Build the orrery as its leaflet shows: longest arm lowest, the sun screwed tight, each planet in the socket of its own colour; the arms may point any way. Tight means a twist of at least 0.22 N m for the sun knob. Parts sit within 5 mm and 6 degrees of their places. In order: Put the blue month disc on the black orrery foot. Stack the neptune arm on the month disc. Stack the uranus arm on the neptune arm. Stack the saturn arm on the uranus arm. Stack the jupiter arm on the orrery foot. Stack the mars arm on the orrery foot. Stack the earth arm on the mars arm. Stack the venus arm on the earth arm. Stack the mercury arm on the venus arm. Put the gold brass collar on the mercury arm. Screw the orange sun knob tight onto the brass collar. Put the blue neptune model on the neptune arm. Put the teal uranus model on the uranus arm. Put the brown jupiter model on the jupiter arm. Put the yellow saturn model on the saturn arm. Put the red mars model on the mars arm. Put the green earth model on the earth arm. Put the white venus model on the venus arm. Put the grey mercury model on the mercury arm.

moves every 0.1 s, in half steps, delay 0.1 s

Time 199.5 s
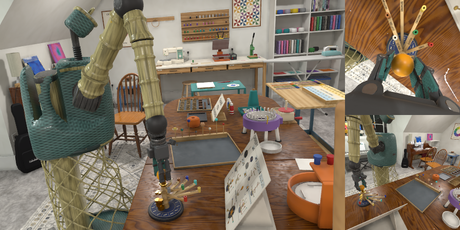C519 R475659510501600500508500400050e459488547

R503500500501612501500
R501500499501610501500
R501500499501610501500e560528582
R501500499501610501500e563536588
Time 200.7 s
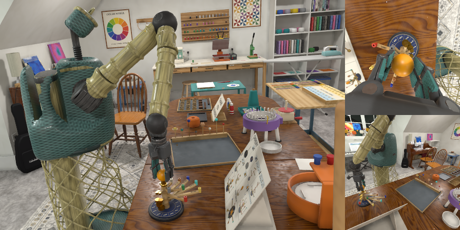C519 R476659510501600500432501574050e491511588

R499500499500606503500e526540543
R499500499501606501500e522538539
R499500499503592503500
R497500500501552501500
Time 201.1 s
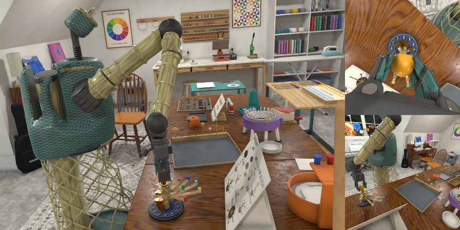C519 R476659510500600499497501600050e496519596

R497500500501516501500
hold
hold
R497500500503500500512
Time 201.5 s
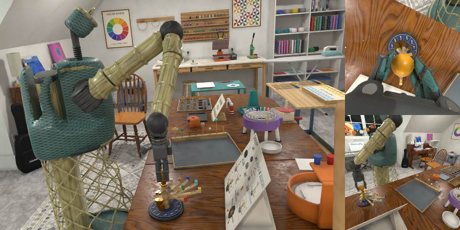C519 R476659510500600499500501600050e496519596

hold
hold
hold
R500502500500486500500
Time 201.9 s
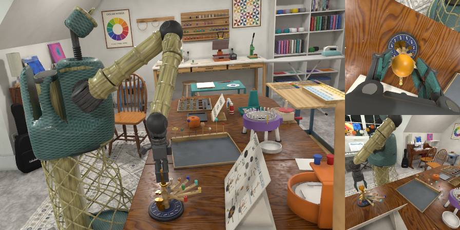C519 R476658510500600500500500600062e496519595

R500502500500448500500e493486493
R499502501500412500500
R499502501499398501500e479466478
R499500501499398501500e478466477
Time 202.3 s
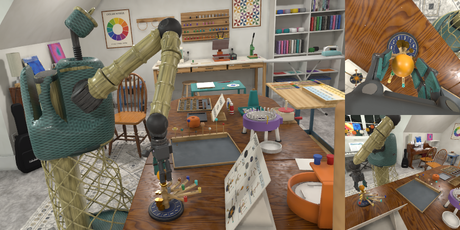C519 R476659510500600500447500585062e493514591

R499500501500398500500e475464471
R500502500499398499500
R499502499499398499500e467458462
R500500500500398500500
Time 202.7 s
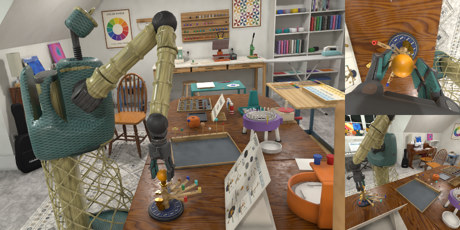C519 R476659510500600500403500523062e487506583

R500500503499398501500e461458456
R499500501500398500500e457458452
R497502500500398500500
R499502499499398499500e451460441
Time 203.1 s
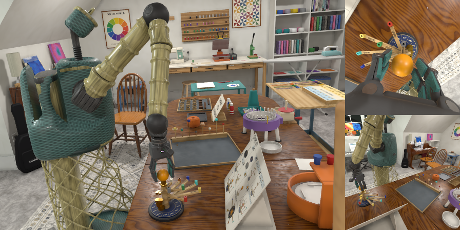C519 R476659510500600500420500440062e478497570

R500500500499398499500
R500502503499398501500
R499502501499398501500
R500500500500398500500
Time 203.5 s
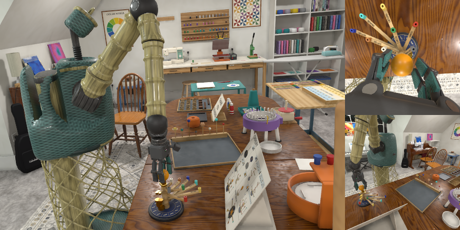C519 R476659510500600500476500403062e467491556

R499500501500398500500e451480450
R499502501499398499500
R499502501499398499500e462488462
R500502500500398500500
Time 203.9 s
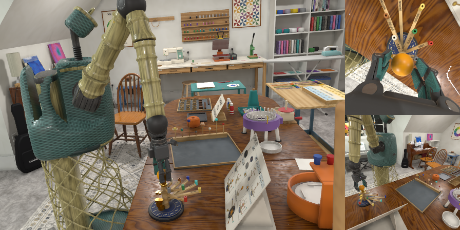C519 R475659510500600500551500414062e457487544

R500502500499400501500
R499502501499400499500
R499500501500398500500
R499500501500398500500
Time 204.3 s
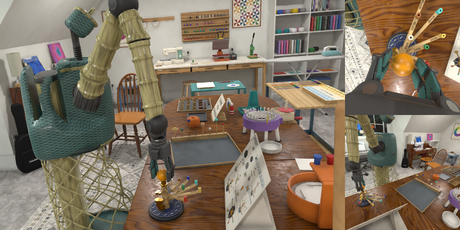C519 R475659510500600500597500475062e450487536

R501502501499398499500e473494476
R501502501499412499500
R501502501499452501500
R500500503500486500500
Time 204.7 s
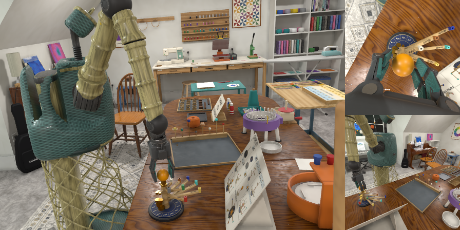C519 R476659510500600500594500534062e447487531

hold
hold
R500502500500502500480
hold
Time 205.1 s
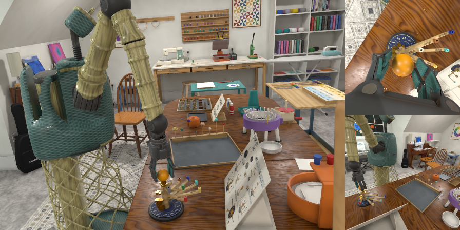C519 R476658510500600500594500535062e446486531

hold
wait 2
R499504501
R499506501
R499506501500530500500
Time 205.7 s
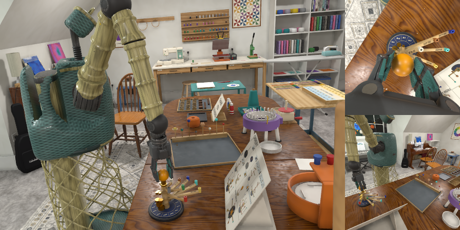C519 R476659510500600500594500534050e446487531

R499506501500572500500
R499506501500596500500
R500506500500602500500
R500506500500604500500
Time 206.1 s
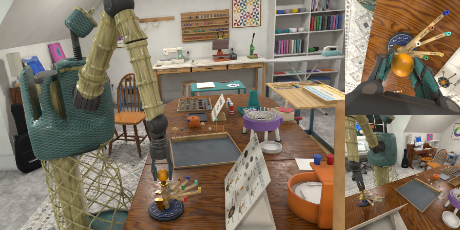C519 R476659510500600500598500482050e451487536

R500506500501604501500e534502542
R501506501501604501500
R501506501501604501500
R501506501501604501500
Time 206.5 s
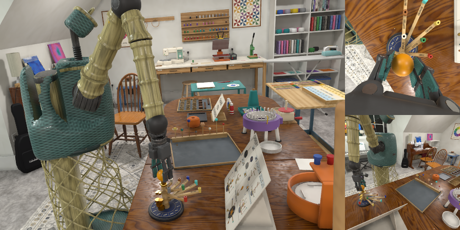C519 R476659510501600500557499418050e457487544

R500506500501604501500e549512562
R501506501501604501500
R501506501503602503500
R503506500501602501500
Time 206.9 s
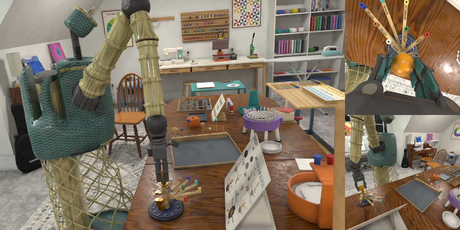C519 R476659510501600499483499401050e467490556

R501506499503604500500e557532574
R501506499503606500500
R501506499501604501500
R501506499500604500500e551542571
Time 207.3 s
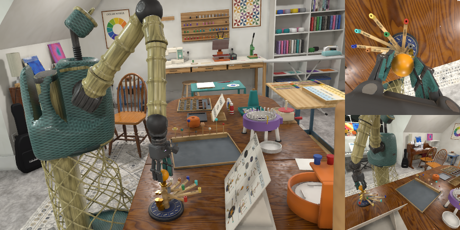C519 R476659510500600501414500449050e478498571

R501506499500606500500
R501506499500606500500
R500506500500604500500e541544559
R500506500500604500500
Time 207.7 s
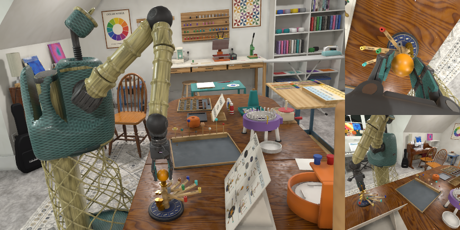C519 R476659510501600500401500514050e488507583

R500506500501604501500e533542547
R500504500501576501500
R500504500500534503500
hold
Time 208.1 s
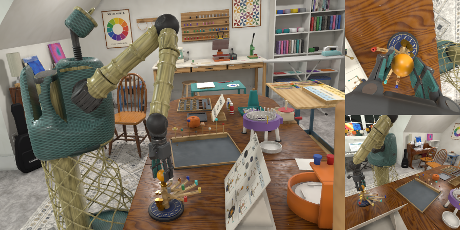C519 R476659510501600500426500567050e492512590

R500504500500504500500
hold
R500504500500504500500
R500504500500504500490
R500504500500504500519
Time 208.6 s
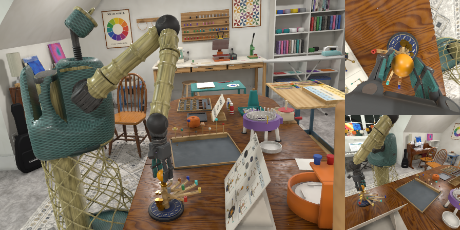C519 R476659510500600500427500568050e492513590

hold
hold
hold
hold
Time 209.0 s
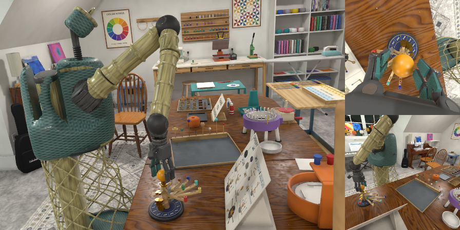C519 R476659510500600500428500569069e492513590

hold
R500488500
R500472503
R502450510500498500500
R503438514e474472558
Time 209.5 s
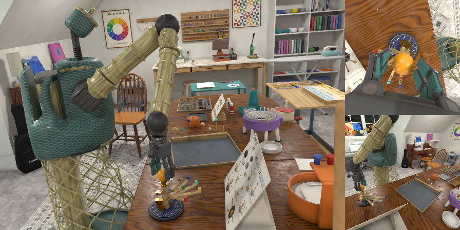C519 R476655510500600500428500569069e489509594

R503456511500498500500e491496554
Re512522541
Re523536532
Re521538530
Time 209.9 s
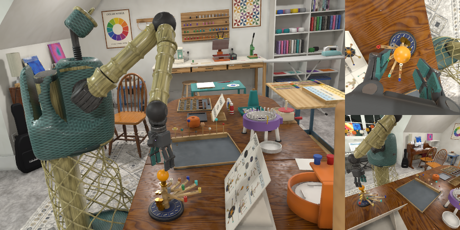C519 R477647512500600500427500568069e491512603

R502498513500498500468
R512486541500494500500
R523484567500488500500
R532494589500484500500
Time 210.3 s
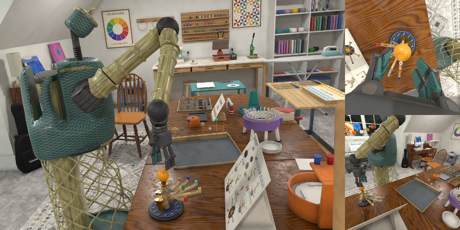C519 R479645520500600500424500565036e489513614

R537502602500482500500
R539506606500482500500
R536506606500482500500e444474576
R536506606501480499500e430440539
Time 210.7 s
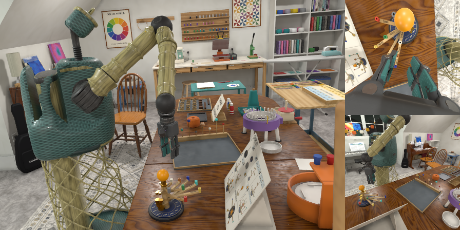C519 R487646539500600499417500555037e479511634

R534504605501480499500e424422509
R530504606503482500500e425422496
R529506608503482500500e430430488
R528506609501480499500e437440483
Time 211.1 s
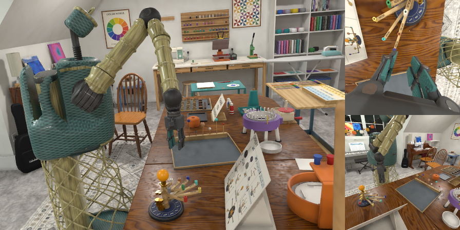C519 R494647565500600499409500541037e464496635

R525504609501480499500e444446481
R522504609503482500500e452454481
R518506611501482501500e460464482
R516506613501482501500e465472487
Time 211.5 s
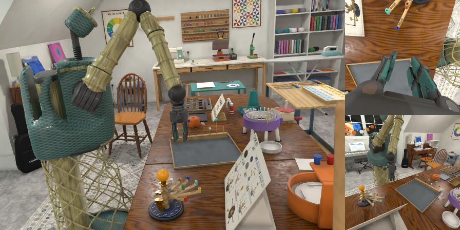C519 R499648589500600499404500528037e454487633

R516506613503480500500e470482503
R515506611503480500500e478488507
R515506611503482500500e483488501
R516506610501482499500e489490498
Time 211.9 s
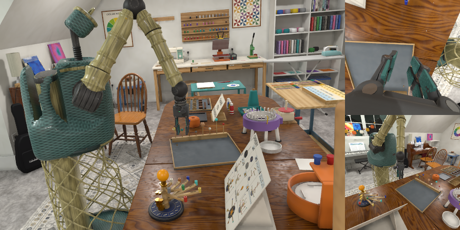C519 R502648611500600499401500515037e449485636

R513508610501482499500e494496497
R515508611503480500500e499498499
R515506611501480501500e503504500
R515506611501482501500e507506501
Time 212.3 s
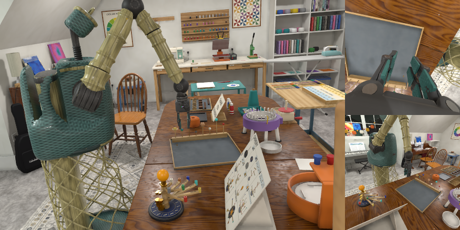C519 R505650635500600499400500501037e449486638

R515508611503482500500e511508502
R513508610503482500500e517512502
R513508610501482501500e523514499
R516506610500480500500e528518499
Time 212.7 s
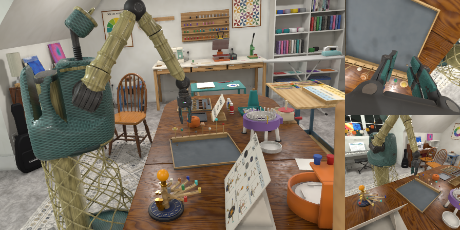C519 R509651662500600499401500485037e452489640

R516508610501480499500e527522506
R516506610503482500500e527524509
R512508600501484501500e523526516
R511510580500486500500e522524512
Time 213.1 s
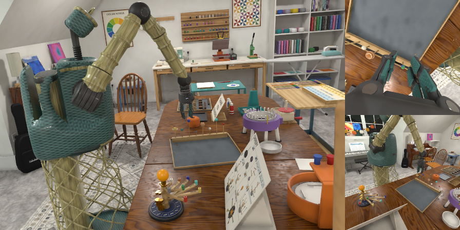C519 R512651683500600500404500473037e458495644

R507514555501490499500e523520502
R504518528
R502518510503498500500
hold
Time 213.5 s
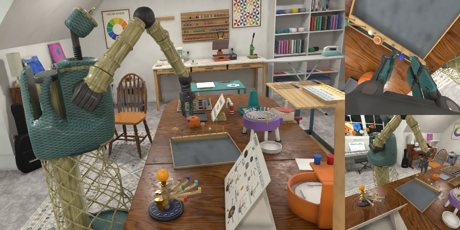C519 R513654693500600500406500467037e462500645

hold
hold
hold
hold
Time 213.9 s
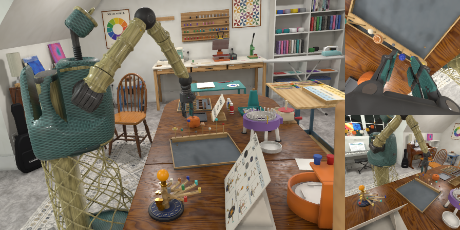C519 R513655694500600500406500467037e462500645

R501516499
R503528497
R503538497
R503538497
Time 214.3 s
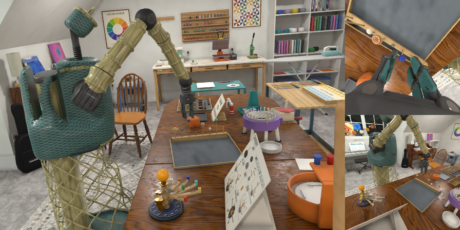C519 R513659693500600500406500467037e464503647

R501534499
R500524500
R499514501
hold
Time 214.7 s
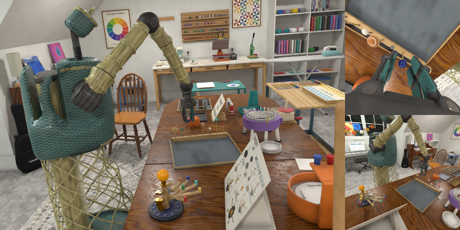C519 R514665693500600500406500467037e466506648

hold
R499502499500500500463
hold
R500502500
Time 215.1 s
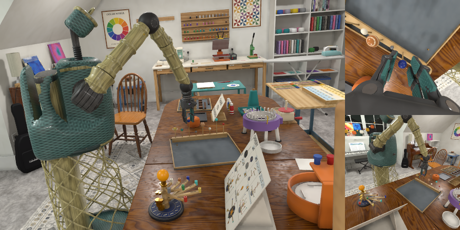C519 R513665693500600500406500467023e466506648

hold
hold
hold
R500488500
R500472500
